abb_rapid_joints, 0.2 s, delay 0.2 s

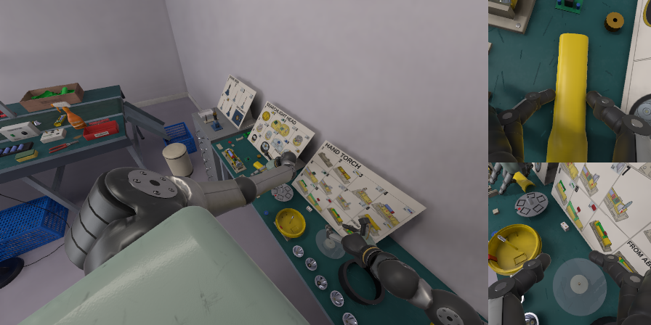R joints 39 44 -68 114 -27 -32 155, 535 -11 150, 50 59 -64, 75 -66 -1, 49, tips 0 -34 145, 23 103 129, 0 32 147, -23 100 131. L joints 40 10 -24 38 45 -74 146, 656 433 17, 4 56 -83, 100 -7 0, 38, tips 0 30 145, 23 -101 131, 0 -25 146, -23 -99 132. Torso joints 817. Base. Head 46 46. Camera 111 57 764, 48 50 -72, 72 -70 0
T_ROB_R: MoveAbsJ [39.3,44.1,-67.6,113.6,-26.8,-31.6,155.1], vmax, fine, tool0;
T_ROB_R: g_MoveTo 48.5;
T_ROB_R: Set_thumb [0.0,-33.8,145.2];
T_ROB_R: Set_index [23.0,102.6,129.1];
T_ROB_R: Set_middle [0.0,32.4,146.9];
T_ROB_R: Set_ring [-23.0,100.4,131.2];
T_ROB_L: MoveAbsJ [40.2,9.7,-24.3,38.2,44.5,-74.2,145.5], vmax, fine, tool0;
T_ROB_L: g_MoveTo 38.3;
T_ROB_L: Set_thumb [0.0,30.5,144.6];
T_ROB_L: Set_index [23.0,-100.7,130.8];
T_ROB_L: Set_middle [0.0,-25.5,145.6];
T_ROB_L: Set_ring [-23.0,-99.1,132.4];
Set_torso [816.8];
Set_base [0.0,0.0,0.0];
Set_head [45.7,46.1];

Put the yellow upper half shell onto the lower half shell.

T_ROB_R: g_MoveTo 49.0;
T_ROB_R: Set_thumb [0.0,-33.7,145.3];
T_ROB_R: Set_index [23.0,102.9,128.4];
T_ROB_R: Set_middle [0.0,31.8,147.0];
T_ROB_R: Set_ring [-23.0,102.7,129.0];
T_ROB_L: MoveAbsJ [40.3,9.7,-24.5,38.3,44.7,-74.6,145.2], vmax, fine, tool0;
T_ROB_L: g_MoveTo 19.7;
T_ROB_L: Set_thumb [0.0,22.5,142.6];
T_ROB_L: Set_index [23.0,-89.5,139.3];
T_ROB_L: Set_middle [0.0,-16.5,143.6];
T_ROB_L: Set_ring [-23.0,-90.7,138.6];
Set_base [0.0,-0.1,0.0];
